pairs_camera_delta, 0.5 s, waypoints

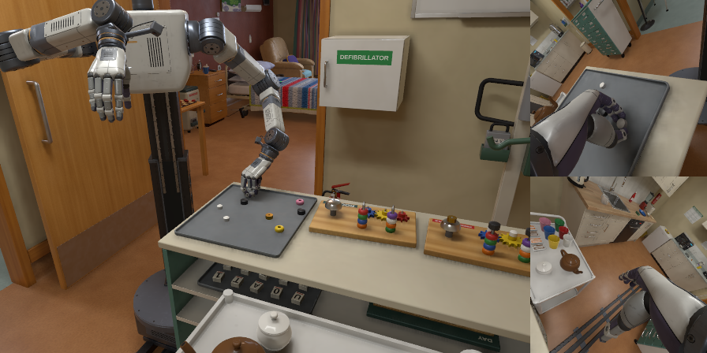R -328 -154 884, 2 92 39, 12 38 -92, 96, tips 15 -12 123, 21 106 124, 4 106 125, -13 107 122, -28 104 102. L -49 60 1463, 1 92 38, 83 -22 51, 17, tips 15 -31 124, 24 -63 126, 6 -64 125, -10 -40 66, -21 -39 60. Base. Camera 640, -2 -92 -39

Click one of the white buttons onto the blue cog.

L: position x=+32 y=-29 z=-31 rotation rx=-0.1 ry=-4.7 rz=-1.9 grip=-17 thumb thumb_x=+1 thumb_y=-10 thumb_z=-3 index index_x=-1 index_y=+5 index_z=-1 middle middle_x=+0 middle_y=+6 middle_z=-2 ring ring_x=+0 ring_y=+0 ring_z=-5 little little_x=+2 little_y=+0 little_z=-5 | base forward=+0 left=+0 turn_left=+0.0
